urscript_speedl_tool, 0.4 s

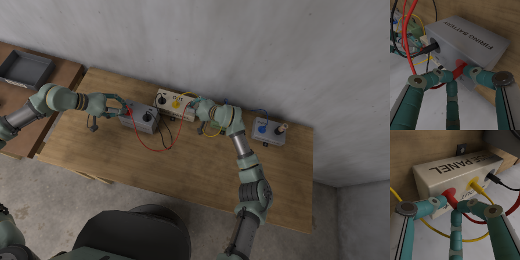R 80 811 446, -51 69 51, -51 -73 46, 14, tips 0 -23 146, 8 8 144, -8 7 144. L -203 773 396, 73 65 21, -57 75 -35, 15, tips 0 23 147, 8 -7 144, -8 -10 144. Base. Camera 898, 11 92 38, 99 -11 0

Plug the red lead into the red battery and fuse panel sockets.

speedl(in_tool([-0.003, 0.034, -0.022, 0.00, 0.00, 0.00]), a=5) # right
rq_move(255) # right
set_thumb([0.000, 0.000, 0.000]) # right
set_index([0.000, 0.000, 0.000]) # right
set_middle([0.000, 0.000, 0.000]) # right
speedl(in_tool([0.002, -0.034, -0.022, 0.00, 0.00, 0.00]), a=5) # left
rq_move(255) # left
set_thumb([0.000, 0.000, 0.000]) # left
set_index([0.000, 0.000, 0.000]) # left
set_middle([0.000, -0.001, 0.003]) # left
set_base([0.000, 0.000, 0.000])
